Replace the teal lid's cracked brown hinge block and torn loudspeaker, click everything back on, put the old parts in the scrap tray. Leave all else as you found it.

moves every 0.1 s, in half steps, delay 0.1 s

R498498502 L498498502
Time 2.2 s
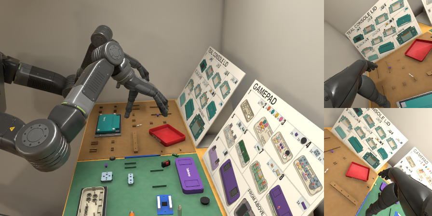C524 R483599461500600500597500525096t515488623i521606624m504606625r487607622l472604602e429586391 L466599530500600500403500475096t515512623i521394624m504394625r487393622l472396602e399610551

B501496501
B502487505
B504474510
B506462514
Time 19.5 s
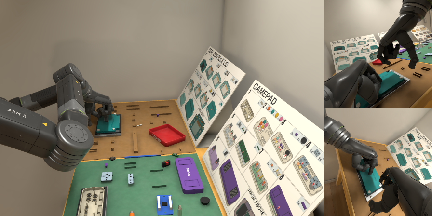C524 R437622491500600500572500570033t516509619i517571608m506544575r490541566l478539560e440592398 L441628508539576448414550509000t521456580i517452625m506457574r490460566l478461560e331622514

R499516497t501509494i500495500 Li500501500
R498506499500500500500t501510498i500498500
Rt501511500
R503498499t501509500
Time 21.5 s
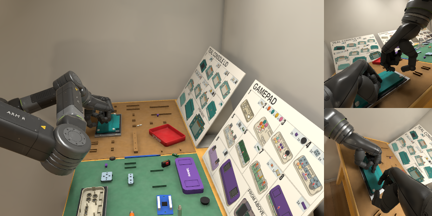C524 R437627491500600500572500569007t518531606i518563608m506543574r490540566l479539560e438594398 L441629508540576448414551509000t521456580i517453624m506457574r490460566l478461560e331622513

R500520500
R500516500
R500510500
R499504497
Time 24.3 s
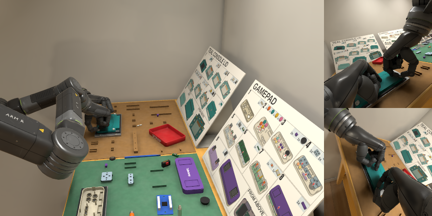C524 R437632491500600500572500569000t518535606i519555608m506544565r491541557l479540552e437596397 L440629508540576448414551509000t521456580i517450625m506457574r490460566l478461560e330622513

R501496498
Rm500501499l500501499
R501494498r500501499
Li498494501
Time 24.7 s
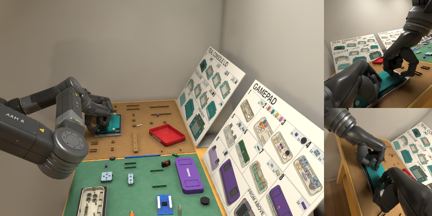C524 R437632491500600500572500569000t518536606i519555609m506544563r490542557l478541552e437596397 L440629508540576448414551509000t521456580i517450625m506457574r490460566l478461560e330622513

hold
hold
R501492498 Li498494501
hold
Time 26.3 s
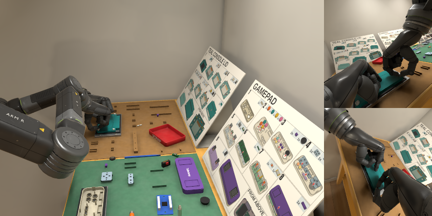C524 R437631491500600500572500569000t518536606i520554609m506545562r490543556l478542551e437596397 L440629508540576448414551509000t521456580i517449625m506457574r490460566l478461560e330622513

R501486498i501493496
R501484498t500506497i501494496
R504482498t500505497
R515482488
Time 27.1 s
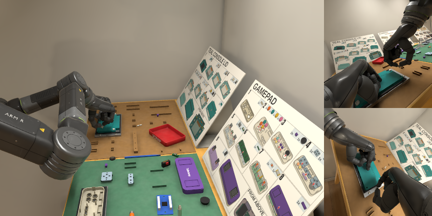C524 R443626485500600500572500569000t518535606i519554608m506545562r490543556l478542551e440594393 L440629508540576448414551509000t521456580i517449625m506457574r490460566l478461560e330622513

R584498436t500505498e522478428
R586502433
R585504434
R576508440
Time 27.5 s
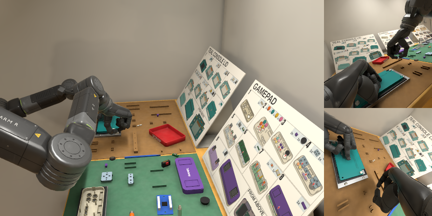C524 R460626473500600500572500569000t517535607i519554608m506545562r490543556l478542551e444590379 L441629508540576448414551509000t521456580i517450625m506457574r490460566l478461560e330622513

R569510448
R556514456
R544516467
R523518480
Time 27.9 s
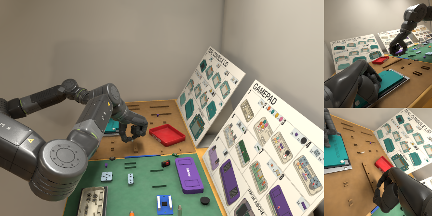C524 R472628463500600500572500569000t517535607i519554608m506545562r490543556l478542551e444588369 L441629508540576448414551509000t521456580i517450625m506457574r490460566l478461560e330622513

R510516492
R502510497
hold
hold
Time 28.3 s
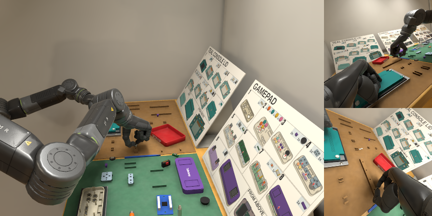C524 R474631462500600500572500569000t517535607i519554608m506545562r490543556l478542551e444588367 L441629508540576448414551509000t521456580i517450625m506457574r490460566l478461560e330622513

R500500500
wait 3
R502498501
R501498503 Li499495501
hold
hold
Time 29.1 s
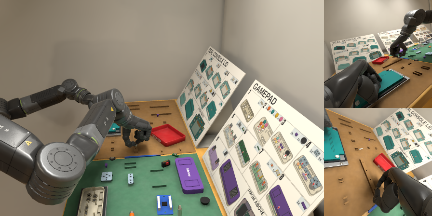C524 R474631462500600500572500569000t517535607i519554608m506545562r490543556l478542551e444588367 L441629508540576448414551509000t521456580i517450625m506457574r490460566l478461560e330622513

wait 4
R498502499
R496508499
R496512499
R498512499
hold
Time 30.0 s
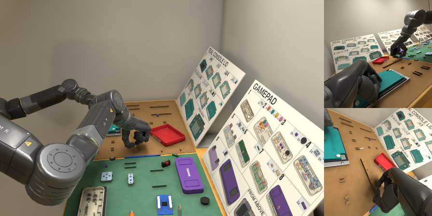C524 R474632462500600500572500569000t517535607i519554608m506545562r490543556l478542551e443589367 L441629508540576448414551509000t521456580i517450625m506457574r490460566l478461560e330622513

hold
hold
R500498500
R500494500
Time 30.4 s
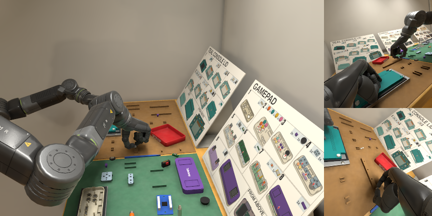C524 R474632462500600500572500569000t517535607i519554608m506545562r490543556l478542551e443589367 L441629508540576448414551509000t521456580i517450625m506457574r490460566l478461560e330622513

hold
R500496500t501506497i501496498
R500504500
R500508500
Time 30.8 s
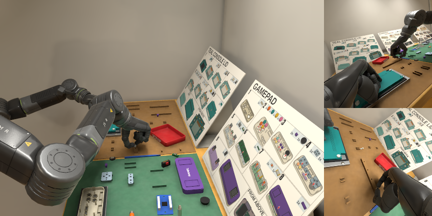C524 R473632462500600500572500569000t517535607i519554608m506545562r490543556l478542551e443589367 L441629508540576448414551509000t521456580i517450625m506457574r490460566l478461560e330622513

hold
hold
R500498500
R500494500
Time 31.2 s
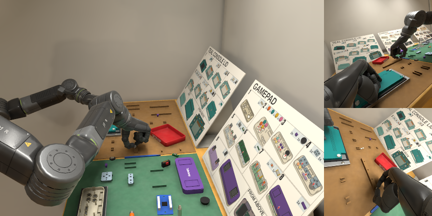C524 R473632462500600500572500569000t517535606i519554608m506545562r490543556l478542551e443589367 L441629508540576448414551509000t521456580i517450625m506457574r490460566l478461560e330622513

R499494497
hold
R501504496
R501508498
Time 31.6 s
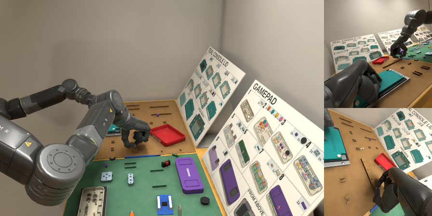C524 R473632462500600500572500569000t518535606i519554608m506545562r490543556l478542551e443589367 L441629508540576448414551509000t521456580i517450625m506457574r490460566l478461560e330622513

R501508498
hold
hold
R501498498e504492501
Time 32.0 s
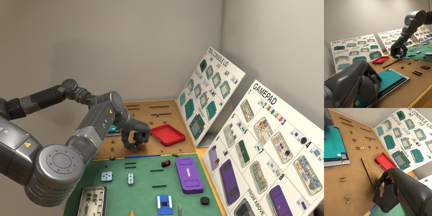C524 R473632462500600500572500569000t518535606i519554608m506545562r490543556l478542551e443590367 L441629508540576448414551509000t521456580i517449625m506457574r490460566l478461560e330622513

R501494498
R503494499
R506496499
R506502499
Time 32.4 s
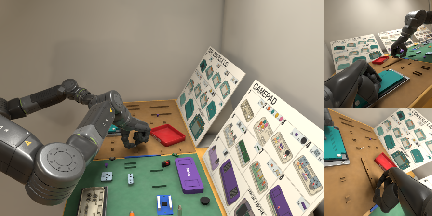C524 R473632462500600500572500569000t518535606i519554609m506545562r490543556l478542551e443588367 L441629508540576448414551509000t521456580i517450625m506457574r490460566l478461560e330622513

R503508499
hold
hold
hold
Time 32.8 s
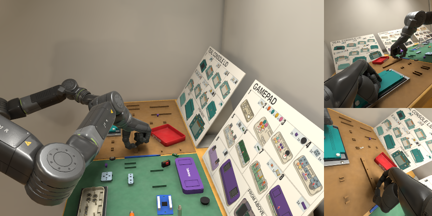C524 R474633462500600500572500569000t518536606i519554608m506545562r490543556l478542551e443589367 L441629508540576448414551509000t521456580i517450625m506457574r490460566l478461560e330622513

hold
R500502500
Rt500504498i500496498
R501502498t500501499i500499499
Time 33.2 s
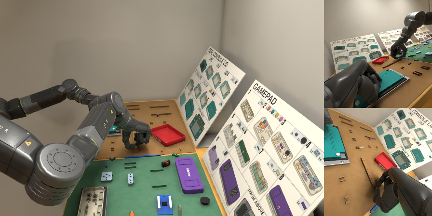C524 R474633462500600500572500569000t518536606i519554609m506545562r490543556l478542551e443589367 L441629508540576448414551509000t521456580i517450625m506457574r490460566l478461560e330622513

Rt500499500i500501500
R501500498t500498500i500502500
Rt500497500i500503500
Rt500495501i499507500m500499504r500499502l500499501
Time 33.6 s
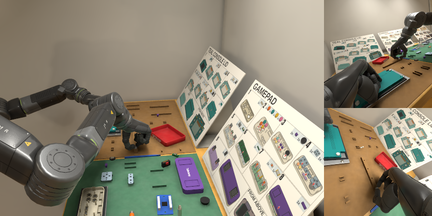C524 R474634462500600500572500569001t517534606i519556608m506545562r490543556l478542551e443589367 L441629508540576448414551509000t521456580i517450625m506457574r490460566l478461560e330622513

Rt500497500m500498507r500499504l501498505
Rt500499500m500499509r500499504l500499504
Rr500498506l500499503
Ri500500499m500501505l501498503
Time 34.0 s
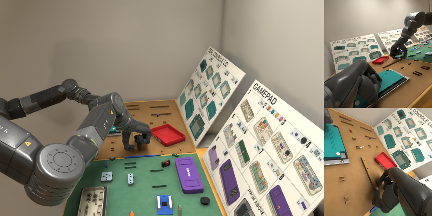C524 R474634462500600500572500569006t517531606i518562608m506543570r490542560l478540555e443589367 L441629508540576448414551509000t521456580i517450625m506457574r490460566l478461560e330622513

Rm500500502r500499505l501498503
Rm500500502r500500502
Rr500500502
Rl500501501
R500490500t500499500i500501500
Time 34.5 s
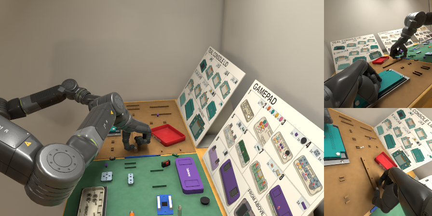C524 R474633462500600500572500569006t517532606i518562608m506543574r490540565l479538558e443589367 L441629508540576448414551509000t521456580i517450625m506457574r490460566l478461560e330622513

R499476502
R489462517l500500501
R469460542
R447466568
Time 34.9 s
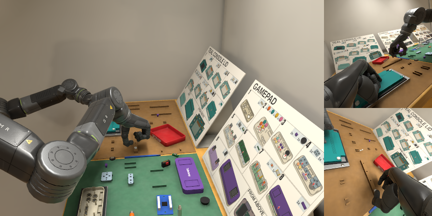C524 R473629464500600500572500569007t517531606i518563608m506543574r490540566l479539559e444588368 L441629508540576448414551509000t521456580i517450625m506457574r490460566l478461560e330622513

R435476586
R431486591e498504593
R434492588
R442500576
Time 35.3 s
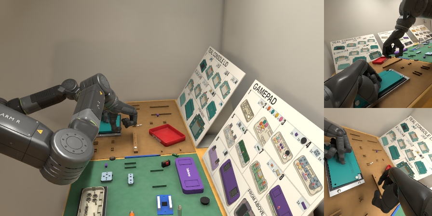C524 R460624480500600500572500569007t517531606i518563608m506543574r490540566l479539559e444589383 L441629508540576448414551509000t521456580i517449625m506457574r490460566l478461560e330622513

R450504563
R465508544
R482512524
R494512508
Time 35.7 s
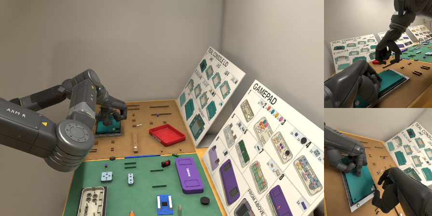C524 R451625492500600500572500569007t517531606i518563608m506543574r490540566l479539559e442590396 L440629508540576448414551509000t521456580i517449625m506457574r490460566l478461560e330622513

hold
hold
hold
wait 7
R502508497
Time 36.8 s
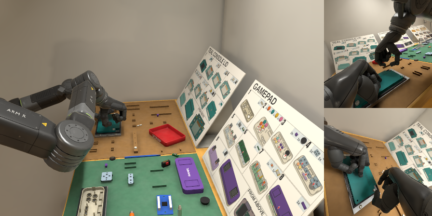C524 R451627492500600500572500569007t517531606i518563608m506543574r490540566l479539559e441591397 L441629508540576448414551509000t521456580i517449625m506457574r490460566l478461560e330622513

R502518497
R502522497
R501518498 Li499496500
R501514498
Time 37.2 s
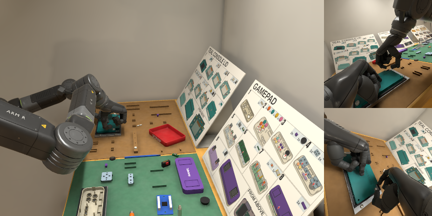C524 R451630492500600500572500569007t517531606i518563608m506543574r490540566l479539559e440592396 L441629508540576448414551509000t521456580i517449625m506457574r490460566l478461560e330622513

R501510498
hold
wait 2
Rt500505500i500495500
hold
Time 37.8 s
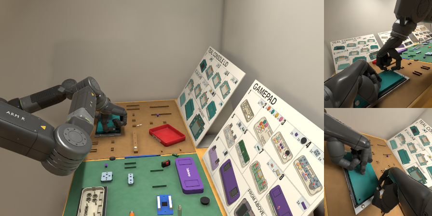C524 R451632492500600500572500569007t517531606i518563608m506543574r490540566l479539559e439593396 L441629508540576448414551509000t521456580i517450625m506457574r490460566l478461560e330622513

hold
Ri500495500
Rt500497500i500495500
hold
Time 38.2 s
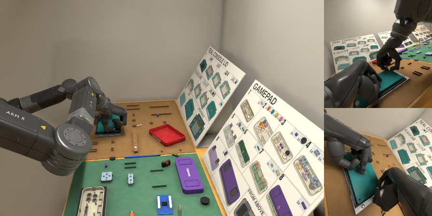C524 R451632492500600500572500569000t517535606i518558608m506543574r490540566l479539559e439593396 L441629508540576448414551509000t521456580i517450625m506457574r490460566l478461560e330622513

Ri501495500
Rt500502499i500498499
Rt501506498i501496497m500500498r500500498l500501498
Rt501510496i501493495m500500497r500500497l501500497
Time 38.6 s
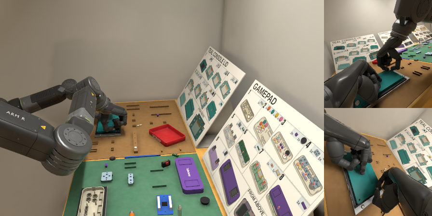C524 R451632492500600500572500569001t517532606i519554608m506543574r490540566l479539559e439593396 L441629508540576448414551509000t521456580i517450625m506457574r490460566l478461560e330622513

R499500497i502492495m500500497l501501497
R501502498t501510496i502491495m500500497r500500497l501501497
Rm500500497r500500497
Ri501490494m500500497l500500498
